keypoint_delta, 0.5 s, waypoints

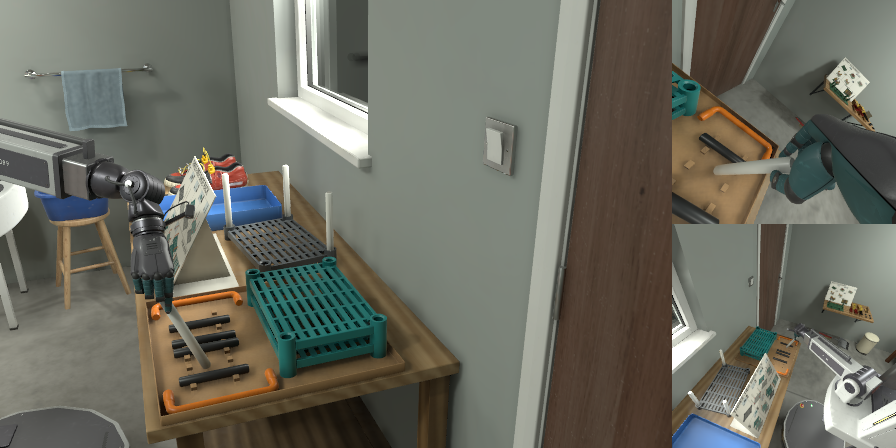R -339 564 1059, 0 100 0, 33 0 -95, 1, tips 15 33 122, 15 64 122, 6 34 79, -8 30 71, -17 31 64. Base. Camera 738, -1 36 93, 100 2 0

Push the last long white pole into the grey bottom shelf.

R500451500501500495498500503t501504499i500496499m500500500r500500499l501500501
